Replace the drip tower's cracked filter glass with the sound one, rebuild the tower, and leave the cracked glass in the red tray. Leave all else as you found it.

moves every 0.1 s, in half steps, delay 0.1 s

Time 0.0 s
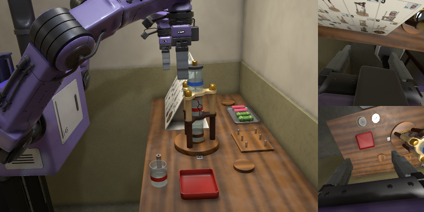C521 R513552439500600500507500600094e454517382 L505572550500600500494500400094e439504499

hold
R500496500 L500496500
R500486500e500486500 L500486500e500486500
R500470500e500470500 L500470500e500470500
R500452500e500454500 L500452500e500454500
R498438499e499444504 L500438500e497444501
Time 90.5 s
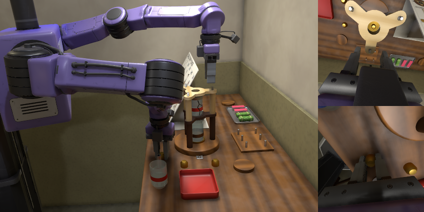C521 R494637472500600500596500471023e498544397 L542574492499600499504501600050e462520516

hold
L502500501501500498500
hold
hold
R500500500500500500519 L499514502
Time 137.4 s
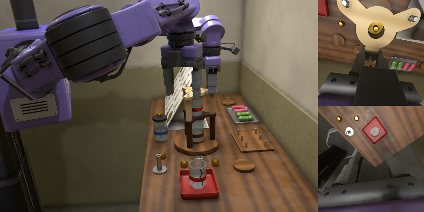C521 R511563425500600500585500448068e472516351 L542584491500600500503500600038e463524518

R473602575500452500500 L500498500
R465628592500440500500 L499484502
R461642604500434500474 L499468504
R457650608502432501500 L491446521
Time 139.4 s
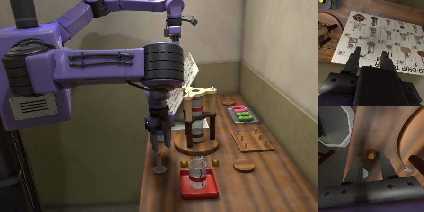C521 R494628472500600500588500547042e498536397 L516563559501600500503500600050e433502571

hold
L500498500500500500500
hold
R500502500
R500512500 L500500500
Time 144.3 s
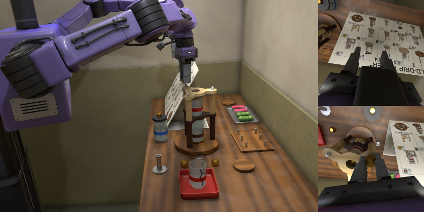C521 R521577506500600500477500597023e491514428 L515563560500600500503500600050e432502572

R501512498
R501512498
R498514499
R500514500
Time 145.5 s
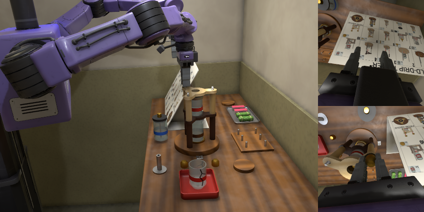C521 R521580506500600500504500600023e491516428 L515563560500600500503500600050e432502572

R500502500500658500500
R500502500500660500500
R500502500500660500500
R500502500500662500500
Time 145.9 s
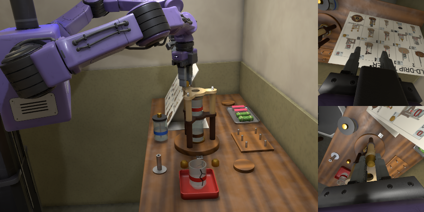C521 R521580506500600500576500565023e492516427 L515563560500600500503500600050e432502572

R500502500500662500500
R500502500500660500500
R500502500500660500500
R500502500500660500500
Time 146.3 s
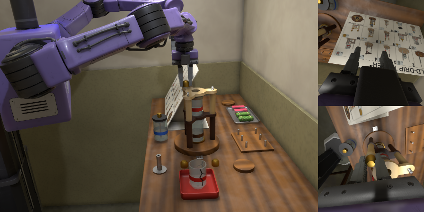C521 R521581506500600500599500484023e492517427 L515563560500600500503500600050e432502572

R500502500499660502500
R500502500499660502500
R500502500500660500500
R500502500500660500500
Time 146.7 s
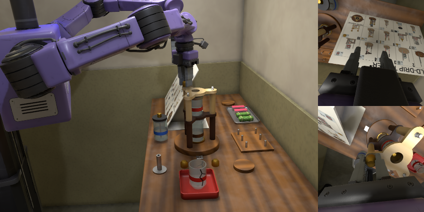C521 R521581506500600500553500415023e492518427 L515563560500600500503500600050e432502572

R500502500500660500500
R500502500502660501500
R500502500502660501500
R500502500502660501500
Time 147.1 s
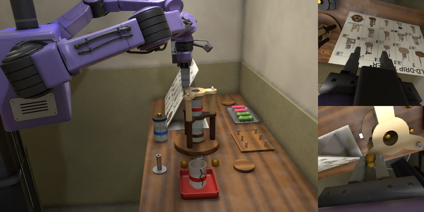C521 R521581506500600500471500404023e493519427 L515563560500600500503500600050e432502572

R500502500502660501500
R500502500502660501500
R500502500502662501500
R500502500502662501500
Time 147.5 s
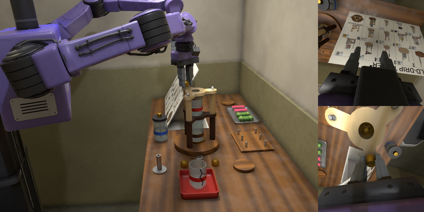C521 R521581506500600500409500459023e493520426 L515563560500600500503500600050e432502572

R500502500502660501500
R500502500502652501500
R500502500500612500500
R500502500500560500513
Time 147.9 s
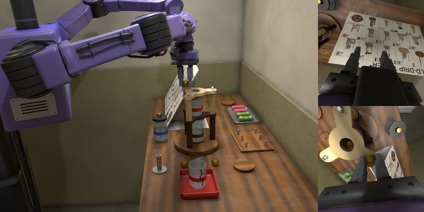C521 R521581506500600500408500540023e493522426 L515563560500600500503500600050e432502572

R500502500500480500500
R500500500502414501500
R500498500502368501500
R500498500502346501500
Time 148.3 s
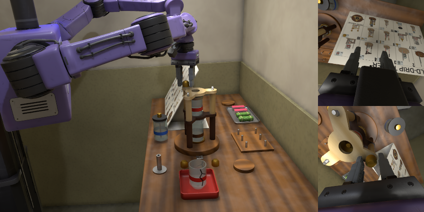C521 R521581506500600500405500532036e494522426 L515563560500600500503500600050e432502572

R500500500501338498500
R500500500501336498500
R500500500501336498500
R500500500500336500500
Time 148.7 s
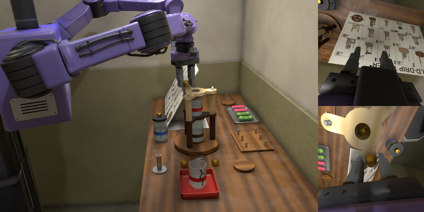C521 R521581506500600500413500450036e493521426 L515563560500600500503500600050e432502572

R500500500500334500500
R500498500500334500500
R500498500501334498500
R500500500501336498500
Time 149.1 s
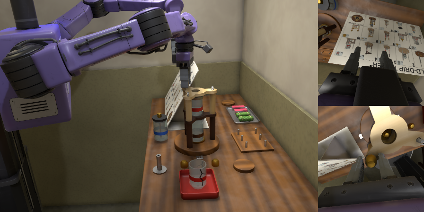C521 R521581506499600500484500401036e493519427 L515563560500600500503500600050e432502572

R500500500501336498500
R500500500500336500500
R500500500500334500500
R500500500500334500500
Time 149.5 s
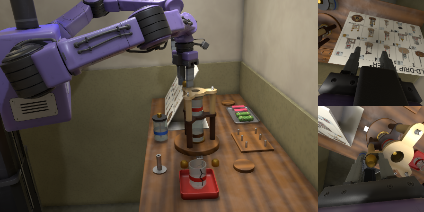C521 R521581506500600500566500425036e492518427 L515563560500600500503500600050e432502572

R500500500500334500500
R498498499500334500500
R500498500501336498500
R498500499500336500500
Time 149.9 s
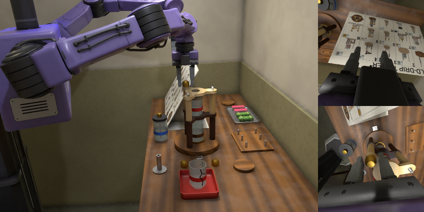C521 R521581506500600500600500503036e492517427 L515563560500600500503500600050e432502572

R500500500500336500500
R500500500500342500500
R500500500500384500500
R500500500500440500481
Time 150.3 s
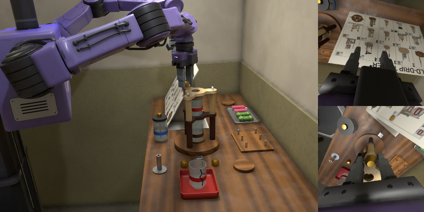C521 R521581506500600500563500578036e492516427 L515563560500600500503500600050e432502572

R500500500500520500500
R500500500500586500500
R500500500500632500500
R500500500500654500500
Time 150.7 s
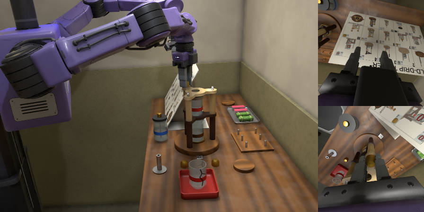C521 R521581506500600500569500572023e492516427 L515563560500600500503500600050e432502572

R500500500500662500492
R500500500500664500500
R500500500500664500500
R500500500500664500500
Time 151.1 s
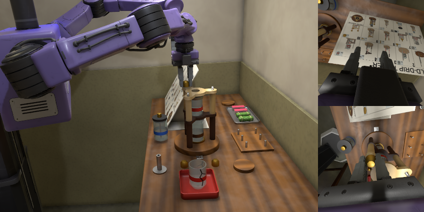C521 R521581506500600500600500496023e492517427 L515563560500600500503500600050e432502572

R500500500500666500500
R500500500500666500500
R500500500500666500500
R500500500500666500500
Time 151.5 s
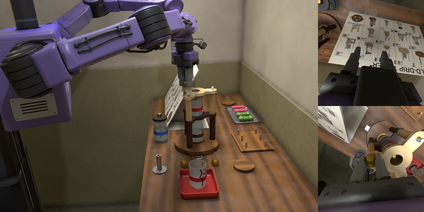C521 R521581506500600500560500420023e492518427 L515563560500600500503500600050e432502572

R500500500500666500500
R500500500500666500500
R500500500500664500500
R500500500500664500500
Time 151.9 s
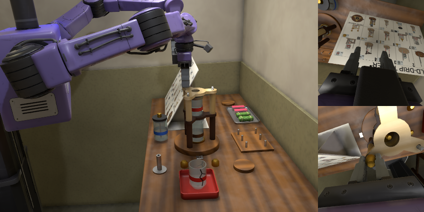C521 R521581506500600500476500403023e493519427 L515563560500600500503500600050e432502572

R500500500500664500500
R500500500500666500500
R500500500500666500500
R500500500500666500500e500502497
